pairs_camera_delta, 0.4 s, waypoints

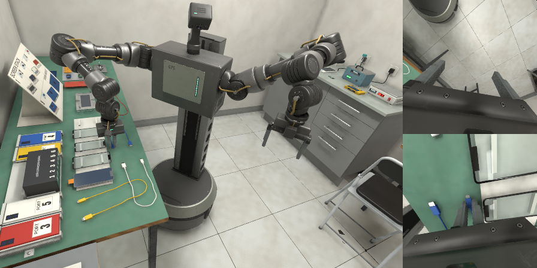R -418 51 1098, -14 79 60, -89 17 -43, 11. L 280 52 819, -14 79 60, 90 35 -25, 110. Base. Camera 765, 14 -79 -60

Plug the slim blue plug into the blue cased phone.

R: position x=-2 y=-73 z=-52 rotation rx=-0.9 ry=+3.9 rz=+3.0 grip=-11 | L: position x=+0 y=+0 z=+0 | base forward=+0 left=+0 turn_left=+0.0
